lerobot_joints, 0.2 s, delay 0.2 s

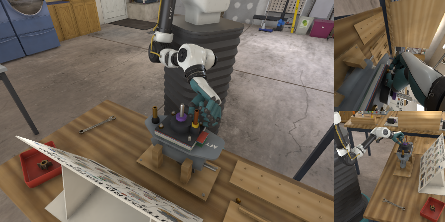R joints -4 13 113 -5 -55 -39, 468 -355 198, 37 -62 -69, 86 51 0, 3, tips 17 34 107, 18 60 108, 7 43 75, -10 40 66, -22 39 60. Torso joints 450. Base. Camera 781 -631 562, -70 38 -61, 47 88 1
{"j1.pos": -4.0, "j2.pos": 12.7, "j3.pos": 113.1, "j4.pos": -5.4, "j5.pos": -55.0, "j6.pos": -38.6, "grip.pos": 3, "thumb_x.pos": 17.0, "thumb_y.pos": 34.2, "thumb_z.pos": 107.0, "index_x.pos": 18.1, "index_y.pos": 60.1, "index_z.pos": 107.6, "middle_x.pos": 6.5, "middle_y.pos": 43.5, "middle_z.pos": 74.5, "ring_x.pos": -10.2, "ring_y.pos": 40.2, "ring_z.pos": 66.0, "little_x.pos": -21.5, "little_y.pos": 39.1, "little_z.pos": 59.5, "t1.pos": 449.6, "forward.pos": 0.0, "left.pos": 0.0, "turn_left.pos": 0.0}

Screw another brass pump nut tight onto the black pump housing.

{"j1.pos": 4.7, "j2.pos": -0.2, "j3.pos": 101.0, "j4.pos": -38.4, "j5.pos": -63.8, "j6.pos": -13.9, "grip.pos": 0, "thumb_x.pos": 18.5, "thumb_y.pos": 41.7, "thumb_z.pos": 101.9, "index_x.pos": 20.3, "index_y.pos": 49.2, "index_z.pos": 102.8, "middle_x.pos": 6.6, "middle_y.pos": 43.5, "middle_z.pos": 70.4, "ring_x.pos": -10.2, "ring_y.pos": 40.1, "ring_z.pos": 61.8, "little_x.pos": -20.5, "little_y.pos": 39.7, "little_z.pos": 55.7, "t1.pos": 449.6, "forward.pos": -0.1, "left.pos": 0.0, "turn_left.pos": 0.0}
